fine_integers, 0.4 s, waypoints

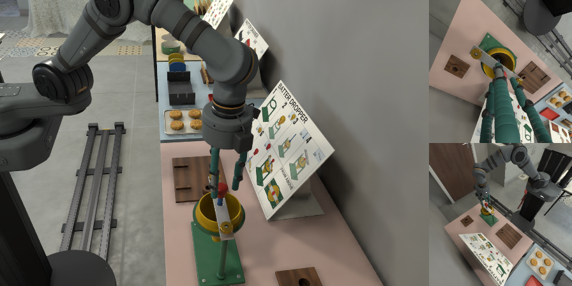R 565 -222 1010, 0 0 -100, -98 18 0, 49. Base. Camera 426 -753 1541, 17 78 -60, 98 -18 5
56493,-22183,101002,20063,-24109,-8,4879,0,0,0

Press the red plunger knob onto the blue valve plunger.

56510,-22207,108339,20069,-24086,-69,4879,21,-48,1
